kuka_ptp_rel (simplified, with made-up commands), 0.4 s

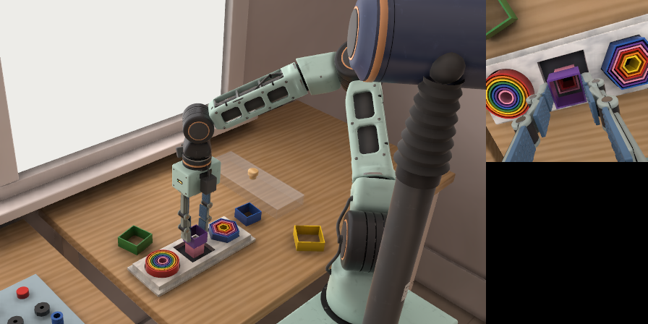R joints -131 -54 -108 114 -60 63 52, 473 27 82, 1 0 -100, 0 -100 0, 40. Torso joints 388. Base. Camera -376 784 970, 58 -62 -52, -70 -71 7

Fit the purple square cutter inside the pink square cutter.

PTP_REL {A1 -0.20, A2 -0.23, A3 -0.34, A4 0.03, A5 -0.32, A6 -0.24, A7 0.17}
GRIP(36.3)
